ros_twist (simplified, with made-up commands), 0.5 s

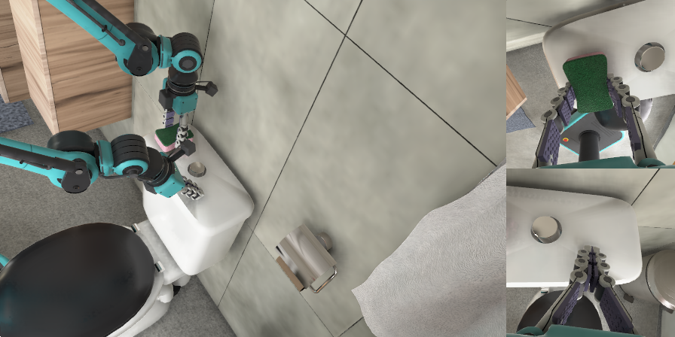R 672 431 312, 42 50 -76, 77 -64 0, 0. L 541 550 334, 0 0 -100, 85 -52 0, 48. Camera 848 -146 1150, -8 65 -75, 90 38 24

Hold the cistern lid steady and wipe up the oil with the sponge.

right_twist: {linear: {x: 0.000, y: 0.000, z: -0.002}, angular: {x: 0.00, y: 0.00, z: 0.00}}
right_gripper: {position: 0.000}
left_twist: {linear: {x: 0.000, y: 0.000, z: -0.035}, angular: {x: 0.00, y: 0.00, z: 0.00}}
left_gripper: {position: 0.047}
